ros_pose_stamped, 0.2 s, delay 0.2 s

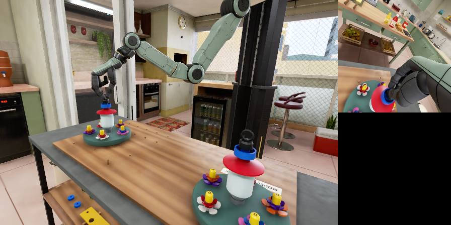R 744 40 217, 0 1 -100, 100 0 0, 0, tips 20 50 146, 30 65 148, 7 64 148, -13 51 67. Base. Camera 725 826 345, -33 -91 -26, -94 33 3
pose: {position: {x: 0.7436, y: 0.0395, z: 0.2169}, orientation: {x: -0.707, y: -0.707, z: -0.002, w: 0.004}}
gripper: {position: 0.0000}
thumb: {thumb_x: 0.0200, thumb_y: 0.0497, thumb_z: 0.1464}
index: {index_x: 0.0301, index_y: 0.0651, index_z: 0.1480}
middle: {middle_x: 0.0073, middle_y: 0.0637, middle_z: 0.1483}
ring: {ring_x: -0.0133, ring_y: 0.0514, ring_z: 0.0675}
base: {forward: 0.0000, left: 0.0000, turn_left: 0.000}

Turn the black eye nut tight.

pose: {position: {x: 0.7453, y: 0.0385, z: 0.2176}, orientation: {x: -0.775, y: -0.632, z: -0.002, w: 0.001}}
thumb: {thumb_x: 0.0201, thumb_y: 0.0521, thumb_z: 0.1461}
index: {index_x: 0.0300, index_y: 0.0644, index_z: 0.1482}
middle: {middle_x: 0.0074, middle_y: 0.0617, middle_z: 0.1474}
base: {forward: -0.0001, left: 0.0000, turn_left: 0.000}
